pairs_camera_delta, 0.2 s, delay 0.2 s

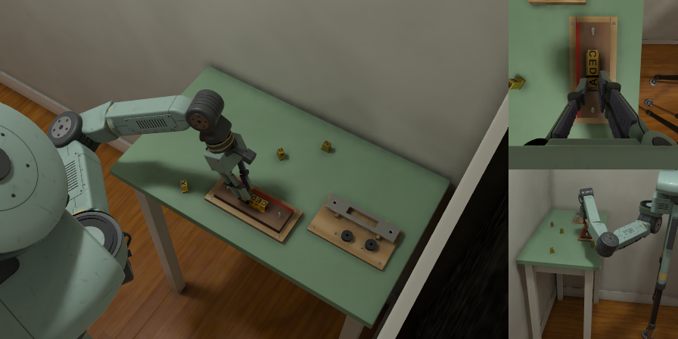R -25 44 1336, 32 69 65, -55 69 -46, 17. Base. Camera 1195, -2 -56 -83

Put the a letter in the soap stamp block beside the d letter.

position x=+2 y=+3 z=+2 rotation rx=-0.1 ry=+0.0 rz=+0.0 grip=-6 | base forward=+0 left=+0 turn_left=+0.0
